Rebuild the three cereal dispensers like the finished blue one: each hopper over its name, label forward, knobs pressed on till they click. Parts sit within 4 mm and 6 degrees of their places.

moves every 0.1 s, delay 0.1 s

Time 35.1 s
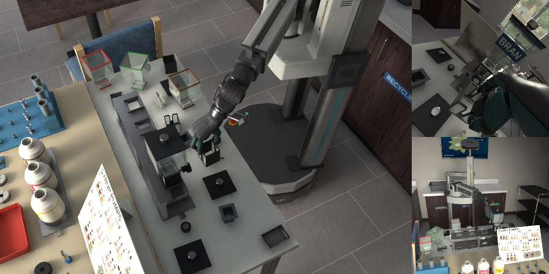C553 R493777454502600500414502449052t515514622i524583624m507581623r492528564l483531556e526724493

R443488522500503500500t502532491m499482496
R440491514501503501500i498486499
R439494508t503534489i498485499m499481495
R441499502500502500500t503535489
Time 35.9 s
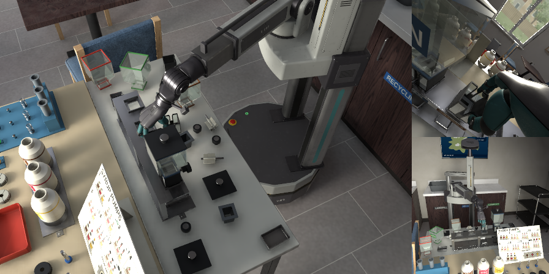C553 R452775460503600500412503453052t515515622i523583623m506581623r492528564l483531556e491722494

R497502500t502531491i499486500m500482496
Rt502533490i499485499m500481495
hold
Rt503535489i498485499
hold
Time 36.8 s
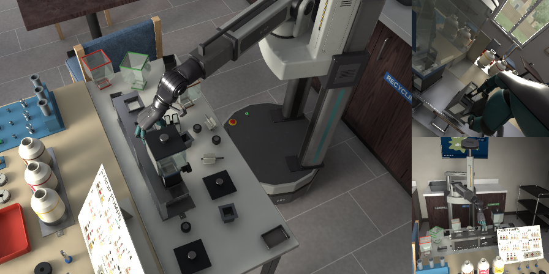C553 R451776460502600500412502453052t515514622i524582623m506581623r492528564l483531556e490723494

R499500501t502526493i499490500m500485497
Rt502528493i499489500
R499502501t502529492i498488500m500483496
R500507500501501501500
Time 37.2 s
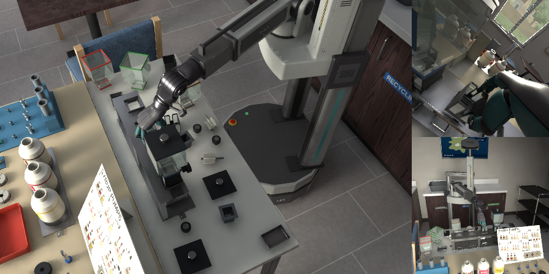C553 R451777460502600500412502453052t515515622i524583623m507581623r492528564l483531556e490724494

R500510500t502530491i498487499
R500511500t502532490i499486499m499482495
R499509501t502533490m499481495
Rt502531491
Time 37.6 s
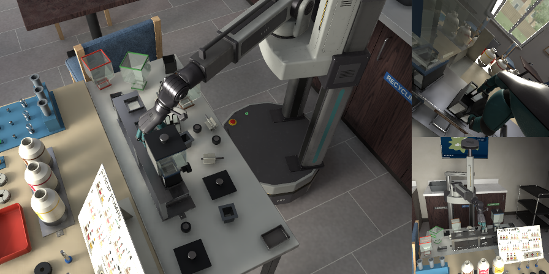C553 R451781459501600501411502454052t515515622i524582623m506581623r492528564l483531556e490727493

Rt502529492i499488500m500483496
Rt502528493i499489500m500484497
Rt501526493i499490500m500485497
Rt500514498i499495500m500492499r500500499
Rt499500500i500499500m500499500r500500501l499500500
Rt500499500i500501500m500501500r499500500l499500500
Rr500500499l501500500
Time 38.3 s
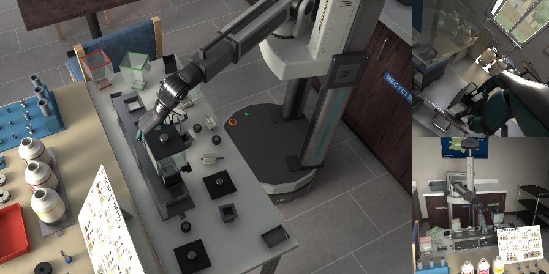C553 R451781460501600501411502454056t515512622i524584623m506583623r492528565l483531556e490728493

Rt501500500i500501500m500501500r500500499l501500500
Ri500501500m500501500
Rt500498500i500503500m500503500
Rt500497500
Rt500498500i500501500
Rt500498500r500500504l500500502
Rr499502509l499500507
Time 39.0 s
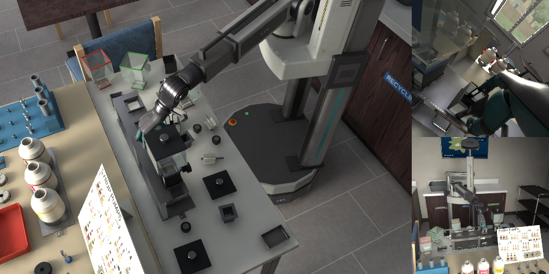C553 R451781460501600501411502454062t515509622i524587623m506586623r492528564l483531556e490728493

Rl499501511
Ri500499500r499502508
R499493501t500498500i500501500m500503500r500501503
R499480501i500502500r500501503l500501502
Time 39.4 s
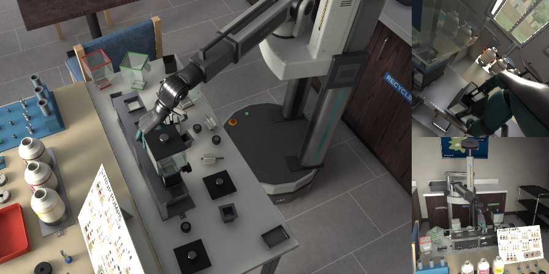C553 R451781460501600501411502454063t515508622i524586623m506586623r491530575l482532566e490727493

R504472501500501500500m500502500r500501502l500501502
R514474501500502500500
R528480502500503500500t500497500i500503500m500503500l500500503
R543487502500504500500
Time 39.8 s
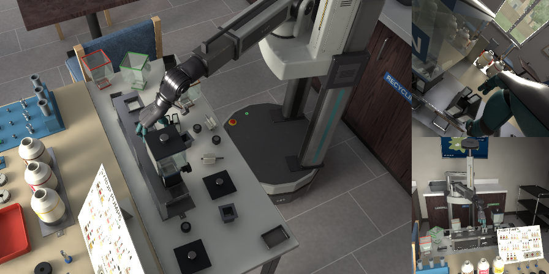C553 R455770460501600501410501456067t515507622i524588623m506589623r491531578l482533568e497718493

R553495500500504500500m500502500l500500501
R556503496500504500500l500500501
R553511490500504500500
R550517483500504499500
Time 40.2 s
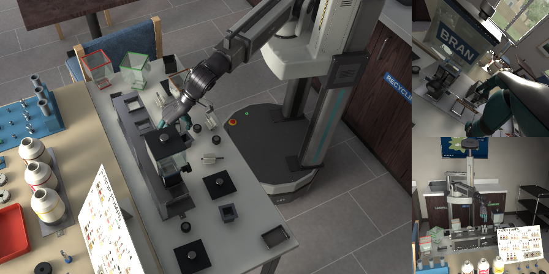C553 R478769459500600501408500461072t515504622i524591623m506591623r491532578l482532570e518719492

R546520475499504499500
R541523469499504499500
R536524465500503499500
R532525461500503499500
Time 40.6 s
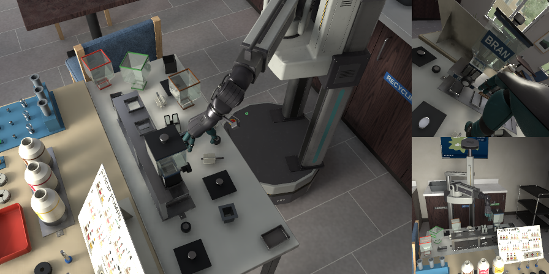C553 R497779447500600500406500467072t515504622i524591623m506591623r491532578l481532570e533727480

R528524458499503499500
R524525456499502500500
R521525454499502500500
R519526453500502499500
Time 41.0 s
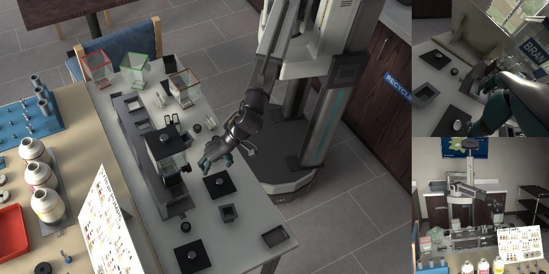C553 R509790428500600500404500471072t515504622i524591623m506591623r491532578l481532570e542736461

R517527455500502499500
R514529458499502500500
R510528467499502500500
R505527480
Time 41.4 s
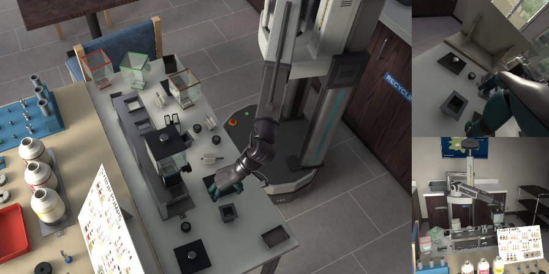C553 R517802409500600500403500475072t515504622i524591623m506591623r491532578l481532570e548747442

R501519492
R499509499499500500500
R499501501
hold
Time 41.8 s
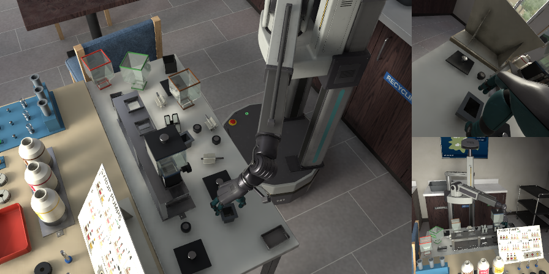C553 R518809406500600500403500475072t515504622i524591623m506591623r491532578l481532570e548752440

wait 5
R498499501
hold
hold
hold
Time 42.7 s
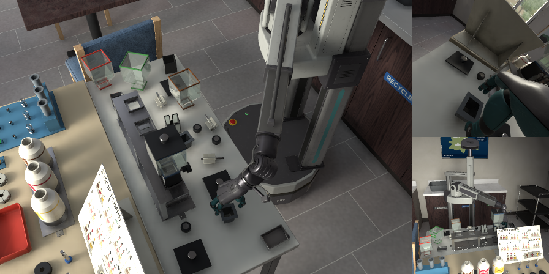C553 R517809406500600500403500475072t515504622i524591623m506591623r491532578l481532570e548752440

R500507502
R500514502t500503500i500498500m500498500
R499515501t500505500
R499513501t501518498i499492501m500491499r500499497l501500498
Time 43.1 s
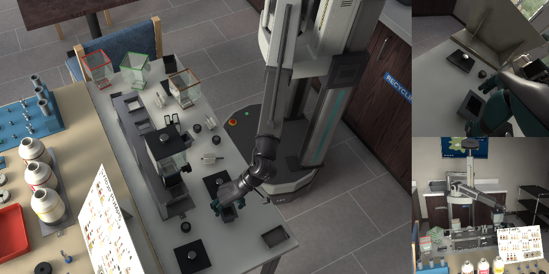C553 R518813406500600500403500475068t515506622i524589623m506590623r491532578l481532570e548756440

R499507501t500501500i500498500m500498500r500499500l501500501
Rt500507500i500494501m500495500r500499499l501500500
Rt499493500i500502499m500502500r500500501l500500502
Rt500497500i500499500m500497500
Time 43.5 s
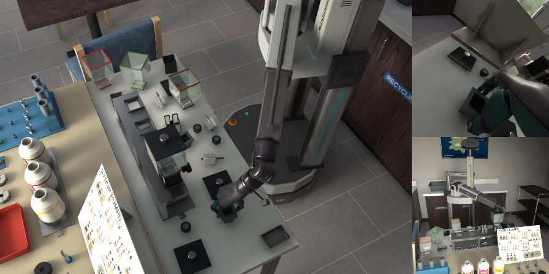C553 R518815406500600500403500475057t515513622i524585623m506585623r491531578l482532570e548757440

Ri500503500m500499500
Rt501517498i500494501m500490499r500500497l501500499
Rt500501500i500501500m500499500r500500499l501501500
Ri500499500
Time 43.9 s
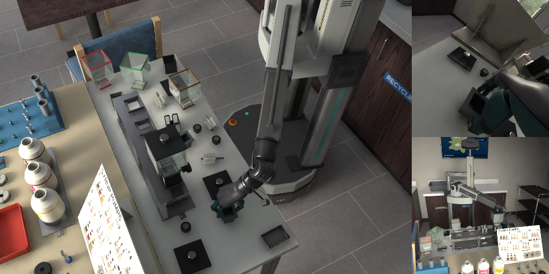C553 R518815406500600500403500475055t516514622i524584623m506583623r491531577l482532570e548757440

Rt500511498i500498500m500492499r500500499l501500500
Rt502531492i499488500m500483496r500499496l501499497
Rt504545484i498479499m499475493l501499496
Rt504542485m499474493r500499496l502499496
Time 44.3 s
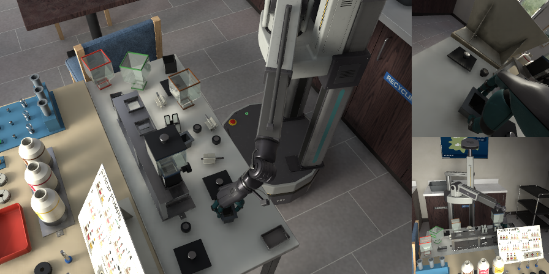C553 R518815406500600500403500475052t516515621i523583623m506582623r491531576l482531568e548757440

Rt504542484i499478498m499473492r500499496l502500496
Rr500499496l501500496
Rt503541484i499480498m500475492r500499496l501499496
Rt502537487i499483499m500477494r500499496l501499496
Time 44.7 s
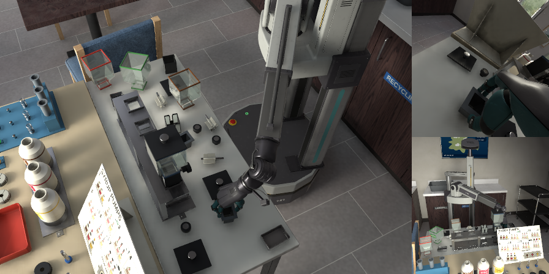C553 R518815406500600500403500475051t516516622i523583623m506582623r492530572l483531562e548757440

R499493501t501529491i499488500m500482496r500499496
R498480503t500524494i500491500m500485497r500499496l500500498
R496469512500499500500t500519496i500493500m500488498r500500496
R491465526500498500500t500516496i500494500m500489498r500500496l500501499
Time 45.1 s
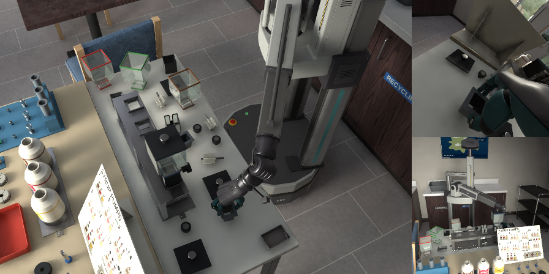C553 R517808408500600500403500475052t515515622i524583623m506582623r492528567l483530558e547751443

R486466538500497500500t500516497m500488498l500501499
R482471545500497500500t500520496i499492500m500486497r500500497
R479474549500497500500t501527493i499488500m499482496
R477476549501497500500t502531491i499487500m499481495
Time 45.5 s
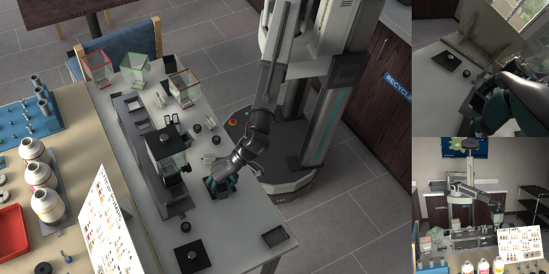C553 R511796423500600499404500471053t515515622i524583623m507582623r492528565l483531556e544742456

R474477548501497500500t502532491i499486500m499480495
R471478546500497500500t503535489i499485499m500479494
R469478545500497500500t503536489i499483499m500478494
R467478544501497500500i499484499r500501498
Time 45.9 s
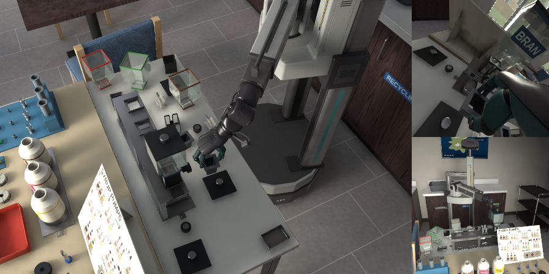C553 R498785446500600499406500466052t515515622i524582623m507582623r492528565l483531556e533731482

R465479543501497500500t503534489i499485499
R462480541500498500500t503532490i499487499m499480495
R460482539500498500500t502530492i499488500m499482496
R457484537500497501500t502527493i499489500m499483496
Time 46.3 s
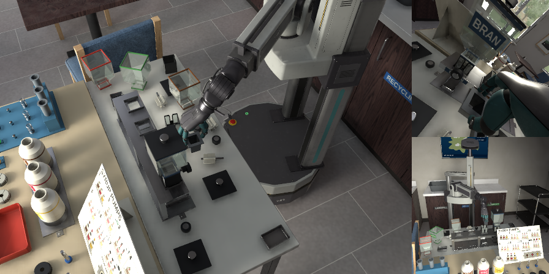C553 R483776463501600499408500462052t515515622i524582623m507582623r492529564l483531556e520724498

R454486535500497501500t502524494i499491500m499485497
R453488533501497500500m499484497
R450491530501497500500
R448496527500497501500i499490500
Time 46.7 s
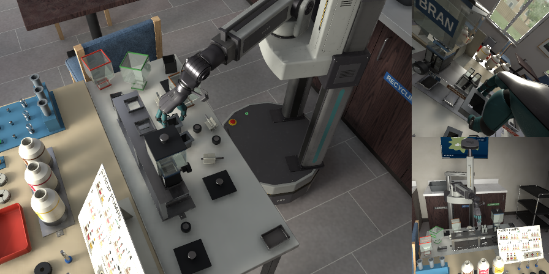C553 R463771477501600500410501457052t516515622i524583623m506582623r492529564l483531556e503720510

R447501524500497501500t502525494i499489500m499483496
R449507520500497501500t502526494m499482496
R458512514i499488500
R473516509500499500500t501528493
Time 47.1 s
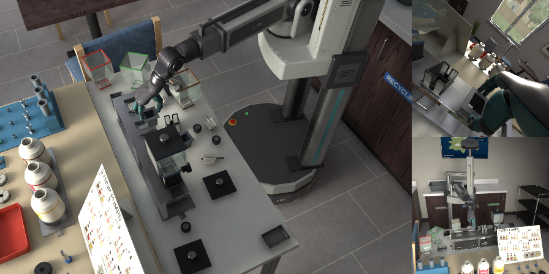C553 R442774485500600500412500453052t516515622i523583623m506582623r492529564l483531556e484722516

R486513504500499500500
hold
R499502501t501530492i500487499m500482495
hold
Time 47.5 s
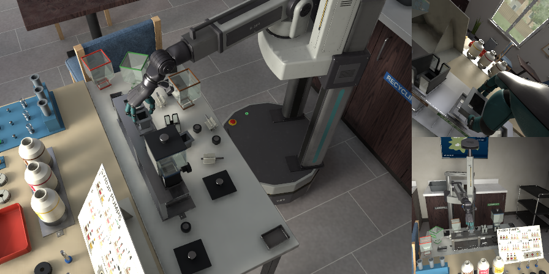C553 R438777486500600500412500453052t516515622i523582623m506582623r492529564l483531556e481725517

hold
Rt501529493i499489500m500483496
R500500500t501525494i499491500m500485497
R500506499501500501500t500523495i499492500
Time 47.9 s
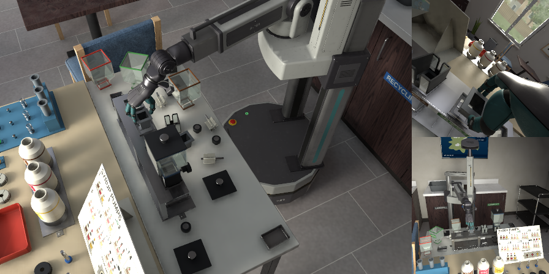C553 R438777486500600500412500453052t515515622i523582623m506581623r492529564l483531556e481725517

R499513497502501501500m500486497
R499518498m500485497
R499521500t501523495
R499519502t501524494i500491500
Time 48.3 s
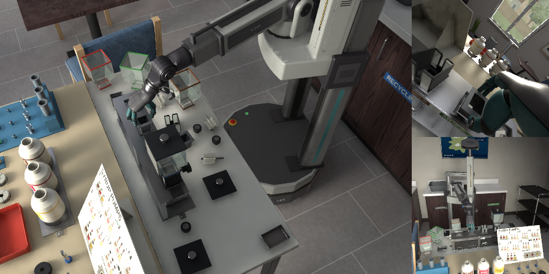C553 R439784485499600502412500453052t515514622i523582623m506582623r492529564l483531556e482729515

R499514501t501519496i500493500m500488497
Rt500506499i500498500m500496499r500500499
R499502500t500499500i499500500m500501500r500499500l501500500
R499500501i500501500r499500500l499500500
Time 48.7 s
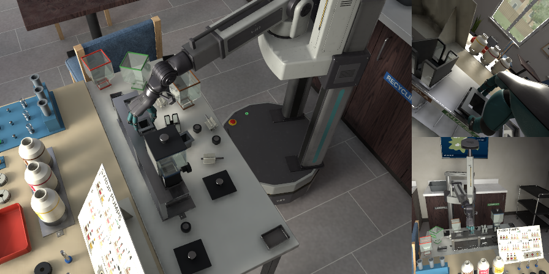C553 R438789485499600502412500453055t515513622i523583623m507583623r492529564l483531556e481734515

Rt500499500i500501500r500501500l499500500
Rt500499500i500501500m500501500r500501500l500500501
Rt500498500i500502500m500502500l501500500
Rt500498500m500502500
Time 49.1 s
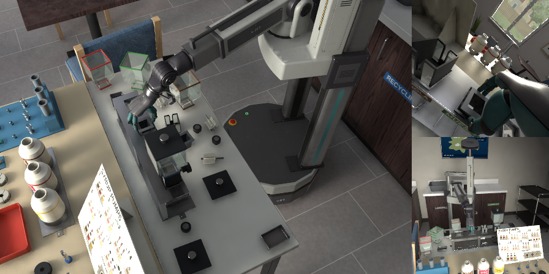C553 R438789485499600502412500453058t515511622i523585623m507584623r492529564l482531556e481734515

Rt500497500m500502500r500500504l501500504
Rt500498500r500500506l500500505
Rr499500504l500501509
Ri500499500r499500506l500500505
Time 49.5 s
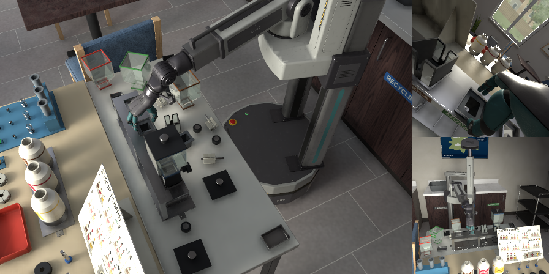C553 R438789485499600502412500453062t515509622i523586623m507586623r492529570l483531562e481734515

Rr499500505l500500506
Rr500500504l500500505
Ri500501500r500501503
Rr500501502
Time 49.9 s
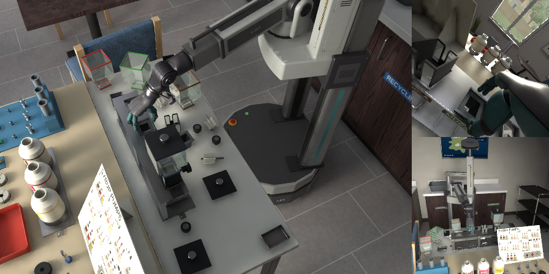C553 R438789485499600502412500453062t515509622i523586623m507586623r492530576l482531568e481734515

R500500501r500501502l500501502
hold
Rr500501501l500501502
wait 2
R502489501501498500500t500498500i500502500m500502500
R509479502502495500500t500502500i500501500m500498500
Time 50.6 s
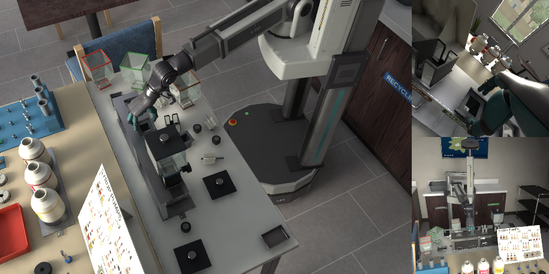C553 R439789485499600502412500453062t515509622i523586623m507586623r492532579l482532570e482734515

R525481502506488499500t500506500i500497500m500494500
R540490500509483498500t500510500i500492500m500491500
R549500495511479496500t500510500i500490500m500490500
R553509491512476493500t500507500i500491500m500489500
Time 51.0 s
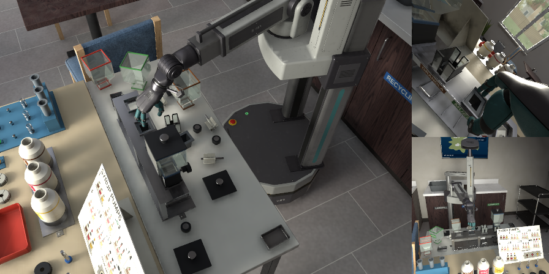C553 R452782486499599511422507437050t515515622i523582623m507580623r492532579l482532570e492727515

R553515487512475492500t500505500i500491500m500489500
R551519483512474492500t500504500i500490500m500489500
R548523480511474491500t500505500i500490500m500494500
R545526478511475491500t500506500i500492500m500494500
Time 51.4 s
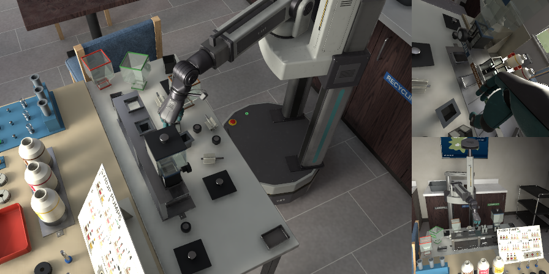C553 R474788480501596530452526416030t515522622i523570623m507566623r492532579l482532570e502730506

R543529476510475491500t500508500i500493499
R541530475510476491500t500505500
R538532476509479491500t500505500
R534533478507483492500t500503499i500501500m500498499
